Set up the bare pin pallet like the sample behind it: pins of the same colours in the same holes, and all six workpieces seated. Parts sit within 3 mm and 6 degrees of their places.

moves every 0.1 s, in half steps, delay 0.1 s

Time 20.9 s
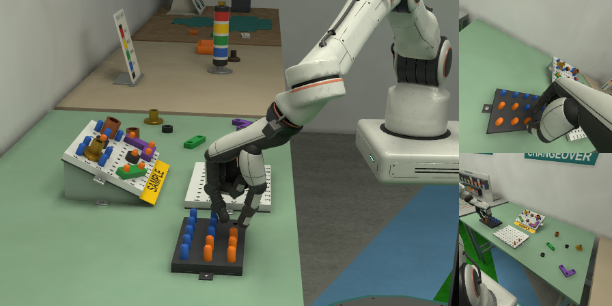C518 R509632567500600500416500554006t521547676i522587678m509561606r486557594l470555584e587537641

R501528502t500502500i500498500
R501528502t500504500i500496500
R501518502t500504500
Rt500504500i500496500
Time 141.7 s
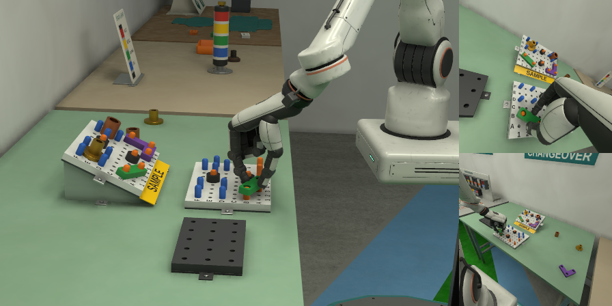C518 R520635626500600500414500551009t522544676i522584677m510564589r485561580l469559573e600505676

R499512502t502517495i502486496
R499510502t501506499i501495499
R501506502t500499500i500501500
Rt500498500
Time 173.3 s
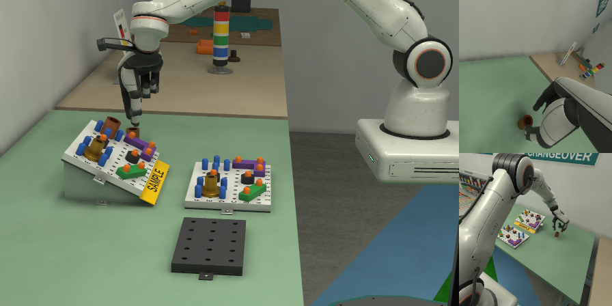C518 R445632723501600500469501595026t521534677i521600678m509562605r486557593l469555584e555527701

hold
hold
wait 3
R502500499
hold
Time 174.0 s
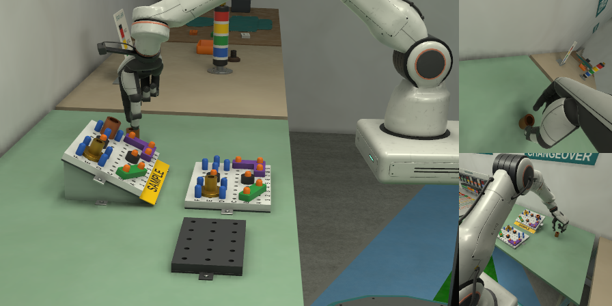C518 R445632723500600500469500595026t521534677i521600678m509562605r486557593l469555584e556527701

hold
hold
R503518503
R505536504t500503500i500496500
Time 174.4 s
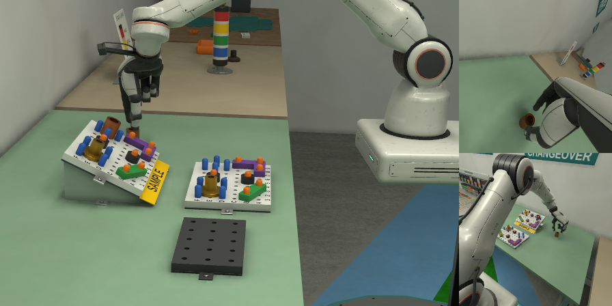C518 R445632723500600500469500595026t521534677i521600678m509562605r486557593l469555584e556527701

R505536504t500505500i500493500
R501518502t500505500
R501508502t500504500i500493500
Rt500504500i500493500
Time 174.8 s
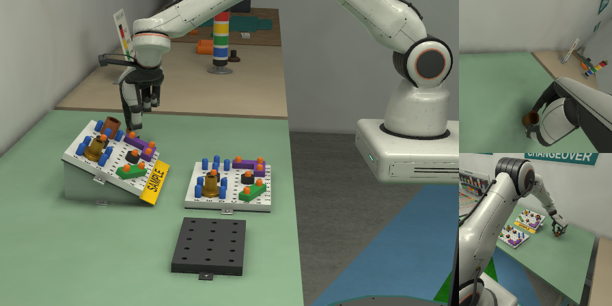C518 R446639723500600500469500595018t521539677i522594679m509562605r486557593l469555584e554529701

Rt500499500i500496500
Rt501508498i501491497m500500499r500500499l501500499
Rt502517495i503483494m500500495r500500496l501501496
R502494499500498500500t502524493i503478492
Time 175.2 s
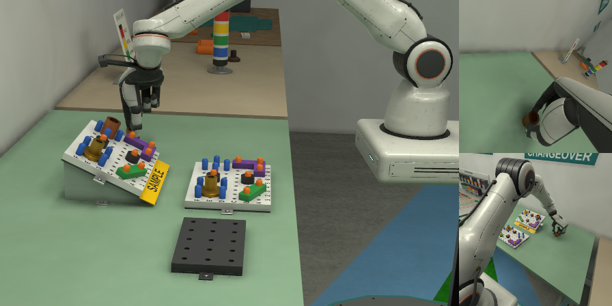C518 R446639724500600500469500595016t521539677i522590678m509562605r486557593l470556584e554529701

R502476499m500500495r500500496l501501496
R506456495500496500500i503478493m500500496r500500496l501501497
R523438478500492500500m500500496r500501496l501501497
R544432457500490500500m500500496r500501496l500501497
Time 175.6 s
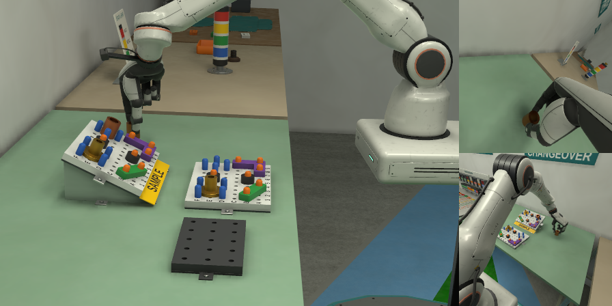C518 R447632721500600500466500594015t522540676i522590678m509562598r486557586l470557578e558525701

R561444435500488500500m500500496r500501496l500500497
R572468425500488500500m500500496r499501496l500501497
R578484419501488498500m500500496r499501497l500501497
R579488417501488498500m500501496r499501497l500501497
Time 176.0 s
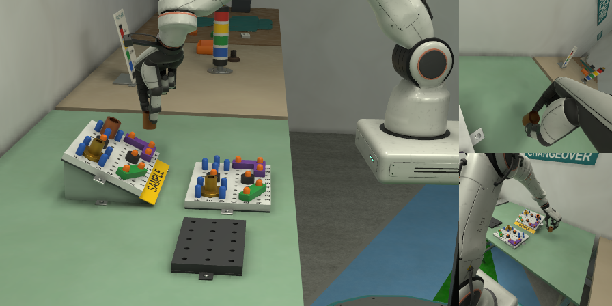C518 R460624708499600500458499591015t522540676i522590678m509562593r486558582l470558575e569515697

R579492415499488498500
R578492419499490498500m500501498r500502499
R579492417499490498500
R579492417499488498500
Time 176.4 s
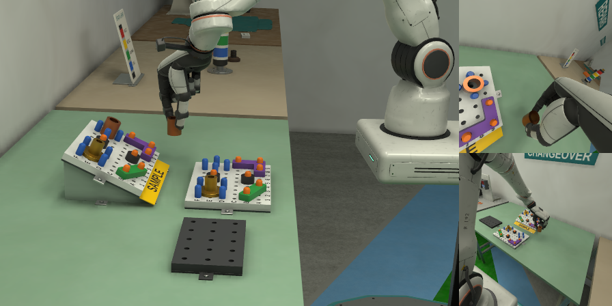C518 R476622690499600501451499587015t522540676i522590678m509564589r486559580l469559572e581508693

R579494417499488498500r499502499
R576496420499488498500
R569504429497488497500
R559512440497488497500
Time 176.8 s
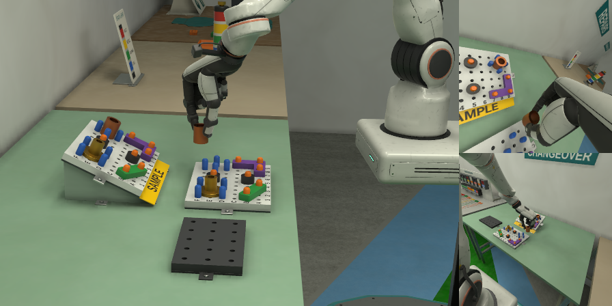C518 R492622672499600501443498582015t522540676i522590678m509564589r485561579l469559572e592504690

R539522461499492498500
R521528479499494498500
R508520494
hold
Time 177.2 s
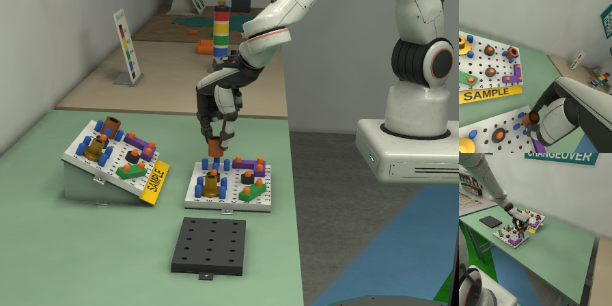C518 R500627664500600501438499579015t522540676i522590678m509564589r485561579l469559572e595503688

R501498502
hold
hold
hold
hold
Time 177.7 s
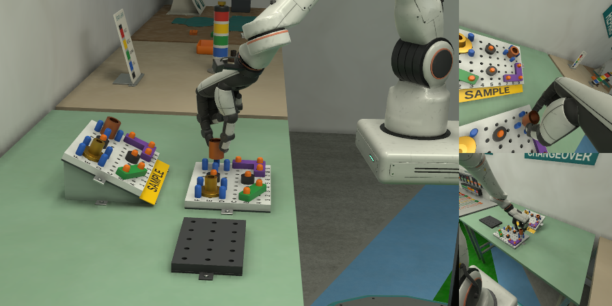C518 R500627664500600500438500579015t522540676i522590678m509564589r485561579l469559572e595503688

R501496504
hold
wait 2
R502500501
R501504502
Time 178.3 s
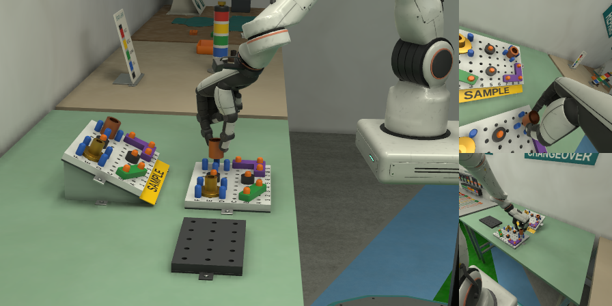C518 R500627664500600500438500579015t522540676i522590678m509564589r485561579l469559572e595503688

R499508502
R499510502
R501510502
R503510503
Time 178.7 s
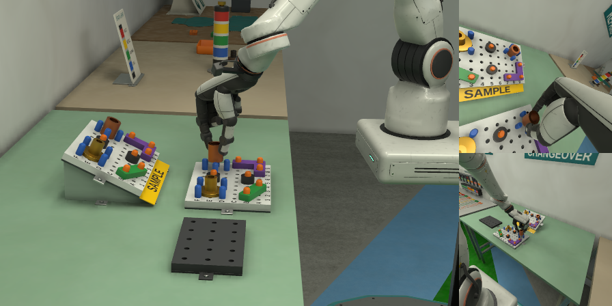C518 R499630664500600500438500579015t522540676i522590678m509564589r485561579l469559572e593504687

hold
hold
hold
R502504501
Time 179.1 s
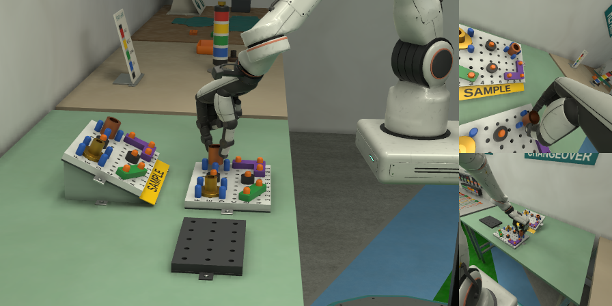C518 R500631664500600500438500579015t522540676i522590678m509564589r485561579l469559572e593504687

R502510501
R501514502
R501514502t500517496i503483495
R501510502t500506499i501494499l500501500
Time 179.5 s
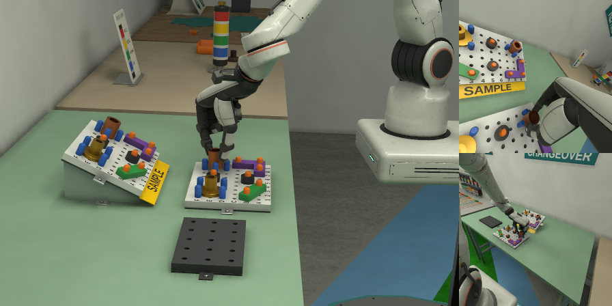C518 R500634664500600500438500579015t521540676i522590678m509564589r485561579l469559572e591505686

R501504502t500499500i500501500l500500501
Rl500499500
Rt501499500i500501500l501499500
Rt501498500i500502500l501500500
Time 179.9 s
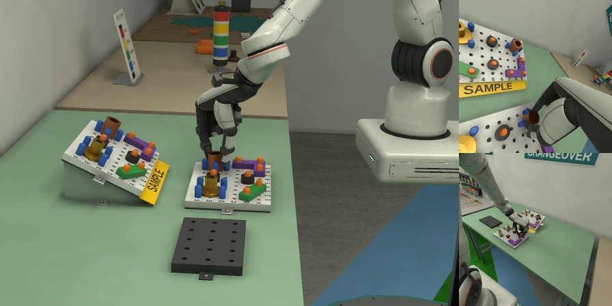C518 R499635664500600500438500579019t521538677i522592678m509564589r485561579l468559572e591505686

R502496501t500495500i500506500m500499502r500499502l501499502
R502482501i500506500m500500503l502497504
R501462498t500499500i500502500m500499510r500497508l501498507
R505438485t500496500i500505500m500498511r500498505l501499505
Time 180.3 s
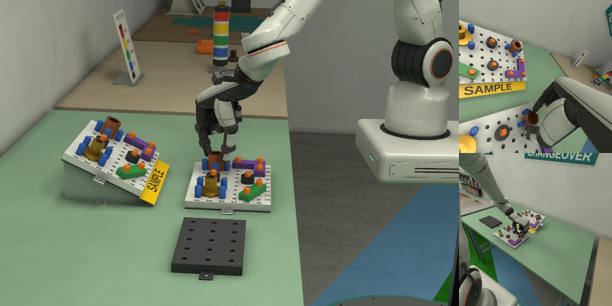C518 R500633664500600500438500579026t521534677i522598678m509563592r485560582l469557575e592505686

R508424465t500490500i500510500m500497507r501496506
R511424443500498500500t500485500i500515500m499499505r501497505l501500502
R513434427t500483500i500516500m499501504l501500502
R516440417t500483500i500517500r500500503l500500502
